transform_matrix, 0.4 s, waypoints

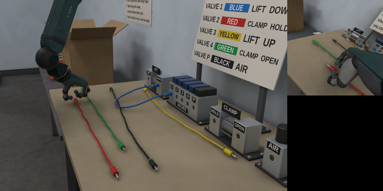R 317 213 11, -6 31 -95, 98 21 0, 13, tips 17 28 106, 17 67 108, 6 43 74. Base. Camera 187 -928 406, 32 89 -32, 94 -34 1
matrix: -0.198 0.978 -0.063 0.317 0.928 0.207 0.308 0.213 0.315 0.003 -0.949 0.011; gripper: 0.013; thumb: 0.017 0.028 0.106; index: 0.017 0.067 0.108; middle: 0.006 0.043 0.074
base: 0.000 0.000 0.000

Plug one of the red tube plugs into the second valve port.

matrix: -0.203 0.977 -0.062 0.317 0.929 0.212 0.303 0.213 0.309 0.004 -0.951 -0.004; gripper: 0.011; thumb: 0.017 0.030 0.106; index: 0.017 0.065 0.107; middle: 0.006 0.044 0.074
